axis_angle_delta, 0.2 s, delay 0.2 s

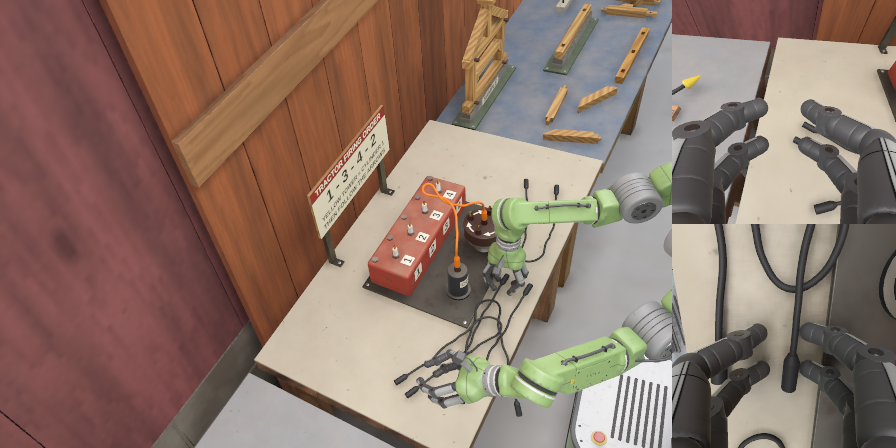R 472 48 10, 1 12 -99, 100 -8 0, 26, tips 18 -21 147, 18 21 147, -18 21 147, -18 -21 147. L 535 467 192, 86 -4 -50, -5 -100 0, 26, tips 18 21 147, 18 -21 147, -18 -21 147, -18 21 147. Base. Camera 271 1082 1423, 38 -57 -73, -90 -39 -16

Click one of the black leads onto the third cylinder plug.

right position: 0.3 0.0 -0.2; rotation: -0.07 0.15 -0.99 3.6; gripper: 0.0; thumb: 0.0 1.4 -0.4; index: 0.0 -1.8 -0.6; middle: 0.0 -1.8 -0.6; ring: 0.0 1.9 -0.6
left position: 0.0 0.0 0.0; rotation: 0.53 -0.70 -0.48 0.1; gripper: 2.6; thumb: 0.0 0.0 0.0; index: 0.0 0.0 0.0; middle: 0.0 0.0 0.0; ring: 0.0 0.0 0.0
base: 0.0 0.0 0.0
